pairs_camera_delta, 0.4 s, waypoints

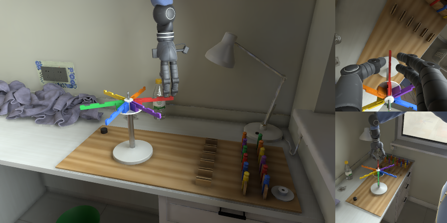R 1 -82 888, 5 93 36, 22 34 -91, 24, tips 0 -24 176, 15 22 178, -15 23 178. Base. Camera 558, -1 -91 -41

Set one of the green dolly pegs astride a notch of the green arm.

position x=+86 y=+3 z=-31 rotation rx=+1.8 ry=+26.1 rz=+10.6 grip=-1 thumb thumb_x=+0 thumb_y=+0 thumb_z=+0 index index_x=+0 index_y=+0 index_z=+0 middle middle_x=+0 middle_y=+0 middle_z=+0 | base forward=+0 left=+0 turn_left=+0.0
